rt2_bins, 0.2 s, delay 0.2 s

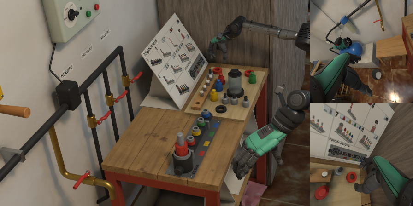R 446 -739 847, 3 0 -100, 68 -73 2, 53, tips 15 12 124, 24 81 126, 6 81 125, -10 40 66, -21 39 60. L 428 305 1075, 0 0 -100, -99 -17 0, 96, tips 15 12 123, 21 -106 124, 4 -106 125, -13 -107 122, -28 -104 102. Base. Camera 594 1346 1970, 7 -84 -54, -99 -1 -11

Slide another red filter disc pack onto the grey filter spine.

0 130 129 112 128 128 128 112 128 128 128 128 128 128 128 128 128 128 128 128 128 128 128 128 128 128 128 128 128 0 128 128 128 128 128 128 128 128 128 128 128 128 128 128 128 128 128 128
